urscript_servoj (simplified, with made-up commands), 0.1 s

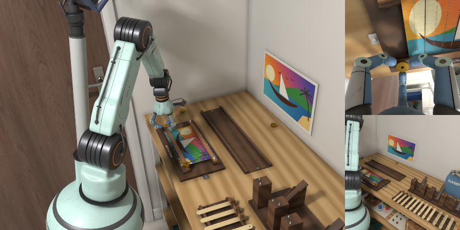R joints -53 27 114 -15 34 -165, 246 356 815, 0 0 -100, -65 -76 0, 31, tips 0 -23 132, 20 12 133, -20 12 132. Torso joints 201. Base. Camera -3 -901 1691, 19 82 -54, 95 -28 -10
servoj([-0.9166, 0.4670, 1.9934, -0.2701, 0.5864, -2.8754])
rq_move(200)
set_thumb([0.000, -0.023, 0.132])
set_index([0.020, 0.012, 0.133])
set_middle([-0.020, 0.012, 0.132])
set_torso([0.201])
set_base([0.000, 0.000, 0.0000])

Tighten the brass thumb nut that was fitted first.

servoj([-0.9158, 0.4717, 1.9930, -0.2715, 0.5824, -2.8570])
rq_move(213)
set_thumb([0.000, -0.020, 0.132])
set_index([0.016, 0.010, 0.133])
set_middle([-0.016, 0.009, 0.132])
